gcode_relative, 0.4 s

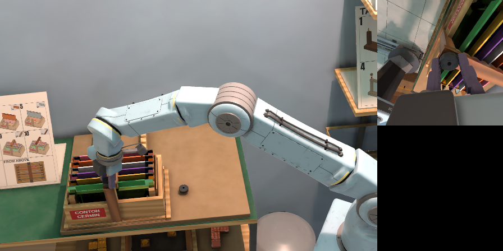R 724 172 197, 8 12 -99, 94 -34 4, 28. Base. Camera 40 873 1218, 39 -64 -66, -88 -46 -7

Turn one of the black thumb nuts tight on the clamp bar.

G91 G1 X6.4 Y7.0 Z0.0 A0.8 B1.1 C-34.1 S1.4
